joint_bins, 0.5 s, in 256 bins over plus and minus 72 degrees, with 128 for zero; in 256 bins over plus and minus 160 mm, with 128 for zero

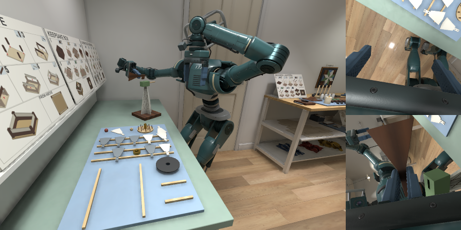R joints 69 60 -52 89 148 -92 -160, 418 -207 1084, -30 89 -34, 10 -32 -94, 13. L joints 141 67 -107 115 -58 109 -129, 331 301 1117, 0 -1 -100, 0 -100 1, 110. Torso joints 335. Base. Camera 752 866 1209, -47 -82 -34, -87 48 4

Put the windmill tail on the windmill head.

122 125 134 127 124 125 130 0 128 128 128 128 128 128 128 255 128 128 128 128
